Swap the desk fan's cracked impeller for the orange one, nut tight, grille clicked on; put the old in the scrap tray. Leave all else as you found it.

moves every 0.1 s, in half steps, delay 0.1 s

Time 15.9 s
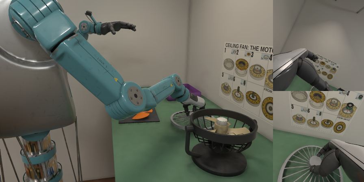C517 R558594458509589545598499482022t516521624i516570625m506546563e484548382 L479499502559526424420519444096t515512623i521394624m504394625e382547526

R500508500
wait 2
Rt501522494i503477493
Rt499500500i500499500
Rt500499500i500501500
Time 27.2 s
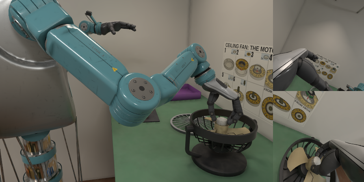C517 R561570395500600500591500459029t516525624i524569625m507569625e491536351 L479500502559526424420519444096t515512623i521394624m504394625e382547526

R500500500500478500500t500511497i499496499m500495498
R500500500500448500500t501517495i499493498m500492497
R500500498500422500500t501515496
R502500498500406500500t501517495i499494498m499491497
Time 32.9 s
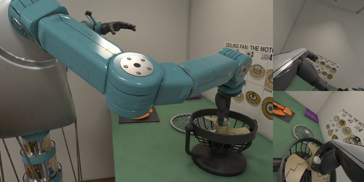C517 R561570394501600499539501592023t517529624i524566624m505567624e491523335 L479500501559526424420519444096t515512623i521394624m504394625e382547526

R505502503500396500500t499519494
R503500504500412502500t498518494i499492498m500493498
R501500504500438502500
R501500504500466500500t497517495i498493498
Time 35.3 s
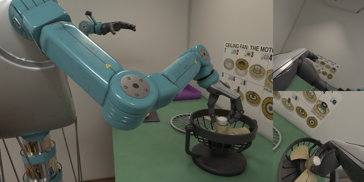C517 R561570394500600500599500485035t515522625i524571625m506572625e489533341 L479500502559526424420519444096t515512623i521394624m504394625e382547526

R498500502498544500500
R498500500498520500500
hold
hold
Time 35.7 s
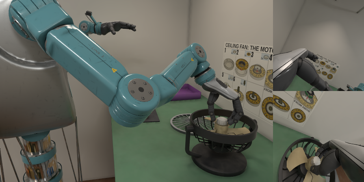C517 R561569394500600500591500458035t515522625i524571625m506572625e491537350 L479500502559526424420519444096t515512623i521394624m504394625e382547526

hold
Rt500506500i500497501m500495500
R500502500500498500500i500496501
R500502500500496500500i500495500m500495500
R500500500500492500500t500506498i500498499m500498499
R500500500500468500500t501514496i499495498m500495498
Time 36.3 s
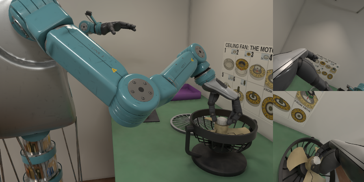C517 R561570395500600499591500460027t515526625i524568626m506568626e491536350 L479500502559526424420519444096t515512623i521394624m504394625e382547526

R500500500500438500500t501519495i499493498m500492497
R502500498500414500500t501519495i499493498m500492497
R502500500500400502500t501519494i499492498m500491497
R502500500500394502500t501518494i499493498m500492497
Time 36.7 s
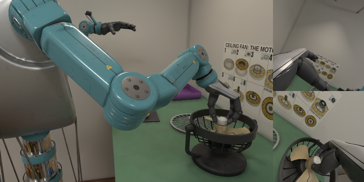C517 R561570394500600499600500498024t516528624i524567625m506567625e489533341 L479500501559526424419519444096t515512623i521394624m504394625e382547526

R502500500502394500500t500516495m500493497
R502500502502400500500i499494499e510458478
R502500502502406500500m500494498
R502500500502406500500
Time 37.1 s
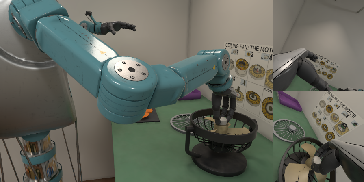C517 R561570394500600498575501566024t516528624i524566625m506567624e489523332 L479500501559526424420519444096t515512623i521394624m504394625e382547526

R502500502502402500500
R502502502500398500500
R502502502500394502500t499515496
R501500504500410502500
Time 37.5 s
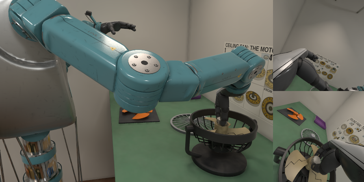C517 R561570394501600499515501599024t517528624i524567625m506567625e496523341 L479500501559526424420519444096t515512623i521394624m504394625e382547526

R501500504500436500500
R499500504500464500500
R499500504500484500500t498514496i499495498m500495498
hold
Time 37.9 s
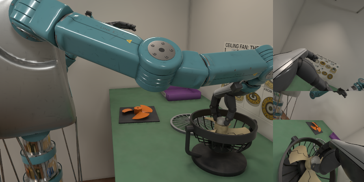C517 R561570394501600501467500594024t517528624i524567625m506567625e504518357 L479500501559526424420519444096t515512623i521394624m504394625e382547526

Rt498514496
Rt498515496m500494498
R501500504500502500500t499507498i500497499m500497499
R501500504500504500500t501500500i500500501m500500501
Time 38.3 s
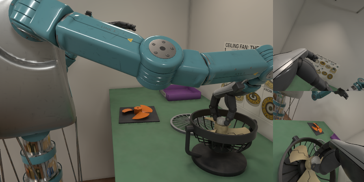C517 R561570394501600500465500594024t516528624i523567625m506567625e505517358 L479500501559526424419519444096t515512623i521394624m504394625e382547526

R501500504500522500500t500499500i500501500m500501500
R500502502500550500500t500499500i500502500m500502500
R500502500500578500500t500499500i500503500m500503500
R498500500500596500500t500499500i500503500m500503500
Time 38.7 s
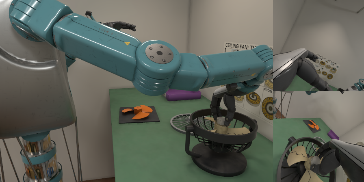C517 R561570394501600500482501598028t516525625i524568625m506568625e502520351 L479500502559526424419519444096t515512623i521394624m504394625e382547526

R498498500502600500500i500501500
R498500502502598500500t500498500
R498500502502596500500e463516464
R498500502502598500500t499498500i500501500m500501500e468536491
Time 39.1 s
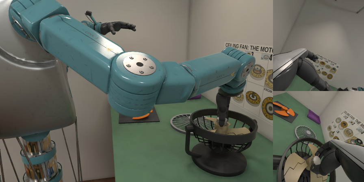C517 R561570394500600498550501587032t516524624i524570625m506571625e491523334 L479500502559526424419519444096t515512623i521394624m504394625e382547526

R500500500502602500500
R502500500502604500500
R502500500500606500500
R502500500500606500500
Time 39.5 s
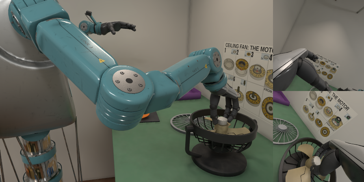C517 R561570394500600500595500532035t516522624i524571625m506571625e487530335 L479500501559526424420519444096t515512623i521394624m504394625e382547526

R500500502498596500500
R498500502498572500500e519518562
R498500500498544500500
R500500498498520500500
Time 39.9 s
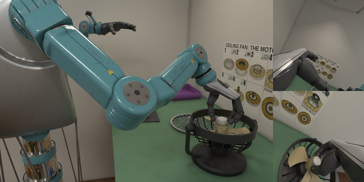C517 R561570395500600500594500467035t515522624i524571625m506571625e490537349 L479500502559526424420519444096t515512623i521394624m504394625e382547526

hold
hold
R500502500t500502500m500499501
Rt500506500i500496501m500496501
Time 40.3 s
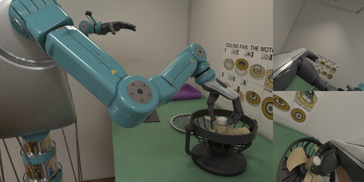C517 R561570395500600500591500459035t515522624i524571625m506571625e490538351 L479500502559526424420519444096t515512623i521394624m504394625e382547526

R500500500500498500500m500495500
R500500500500492500500i500495500m500495500
R500500500500466500500t500504499i500498499m500498499
R500500500500438500500t501513496i499495498m500494497
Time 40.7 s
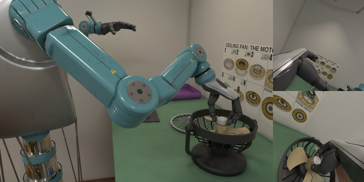C517 R561570395500600499592500461027t516526625i524567626m506568626e490537351 L479500502559526424420519444096t515512623i521394624m504394625e382547526

R500500498500414500500t501520494i499493498m500492496
R500500500500400502500t500518495
R500500500500396502500t500519494i499492498m499491497
R502500500502396500500t500519494
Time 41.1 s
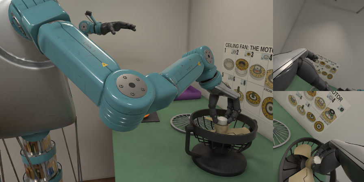C517 R561570395499600498597501526024t516528624i524566625m507567625e488532338 L479500501559526424419519444096t515512623i521394624m504394625e382547526

R502500500502398500500t500520494i499491498m500490497e512456478
R502500500502402500500t500519494i499492498m500490497
R504500499502402500500
R504500499502400500500t499517495i499494498m500492497
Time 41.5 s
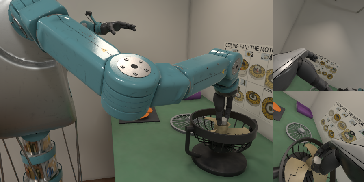C517 R561570394500600499555501584023t516528624i524566625m506567625e490523333 L479500501559526424420519444096t515512623i521394624m504394625e382547526

R504500499500398500500t499516496m500493498
R502500502500396500500t498515496
R503500504500412500500
R501500504500438502500t498514496i499494499
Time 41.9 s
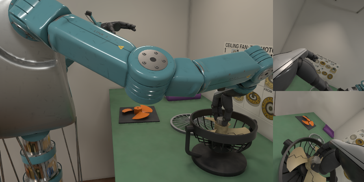C517 R561570394501600500486500599024t517528624i524566625m506567625e499522347 L479500501559526424420519444096t515512623i521394624m504394625e382547526

R501500504500466500500
hold
Rt497513497i499495499m500494498
R501500504
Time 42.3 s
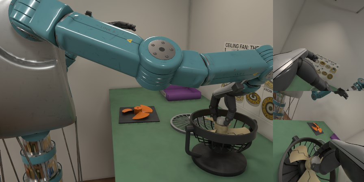C517 R561570394501600501465500594024t517528624i524566625m506567625e504518358 L479500501559526424420519444096t515512623i521394624m504394625e382547526

Rt497511497i499496499m500495498
Rt499505499i500498500m500498500
R501500504500504500500t501500500i500501500m499500500
R503500504500526500500t500499500i500501500m500501500
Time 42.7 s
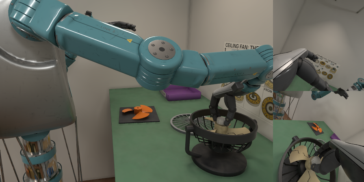C517 R561570394501600500466500594025t517526625i524567625m507567626e504518358 L479500501559526424420519444096t515512623i521394624m504394625e382547526

R502502502498554502500t500499500i500502500m500502500e470520436
R500502500500580502500t500499500i500503500m500503500
R498500500500596500500t500497500i500504500m500504500
R498498500502600500500
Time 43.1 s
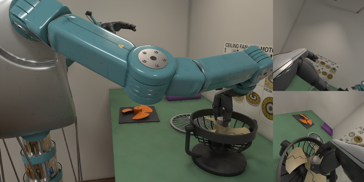C517 R561570394500600499509501600030t517524625i524569625m506569625e499521346 L479500502559526424419519444096t515512623i521394624m504394625e382547526

R498498502502598500500i500501500
R498500502502596500500t499499500e461520464
R498500502502598498500e468538489
R500502500502602500500
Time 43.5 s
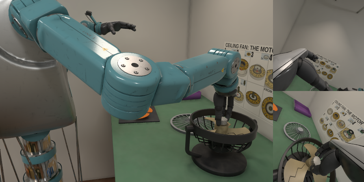C517 R561570395500600499572501570035t517522625i524571625m506572625e490523333 L479500502559526424419519444096t515512623i521394624m504394625e382547526

R502500500502604500500t499500500
R502500500500606500500i500501500
R502500500498606500500
R500500500498594500500
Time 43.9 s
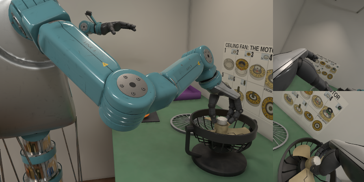C517 R561570394500600500600500502035t516522625i524572625m506572625e488532338 L479500501559526424420519444096t515512623i521394624m504394625e382547526

R500500500498570500500e517518560
R498500500498542500500
R500500500498518500500
hold
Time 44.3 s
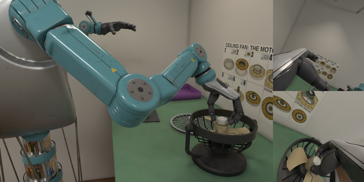C517 R561570395500600500591500459035t516522625i524572625m506572625e491536350 L479500502559526424420519444096t515512623i521394624m504394625e382547526

hold
hold
Rt500506500i500495500m500495500
hold
R500500500500498500500i500495500m500495500
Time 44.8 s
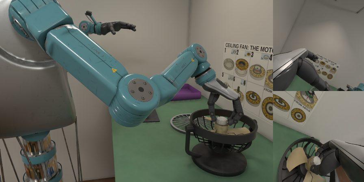C517 R561570394500600500591500459030t516524625i524570625m506569626e491537351 L479500502559526424420519444096t515512623i521394624m504394625e382547526

R500500500500492500500t500504499i499499500m500499499
R500500498500466500500t500511497i499497499m500496498
R500502498500438500500t501517495i499494498m500493497
R500500498500414500500
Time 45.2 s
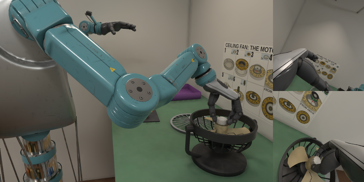C517 R561570395500600499597500475025t516527624i523567625m506568625e490536348 L479500502559526424419519444096t515512623i521394624m504394625e382547526

R502500500500402500500t500516495i499494498m500492497
R502500500500396500500t500516495
R502500500502394500500t500517495i499494498
R502500500502398500500t500518494i499493498m500492497e512456478
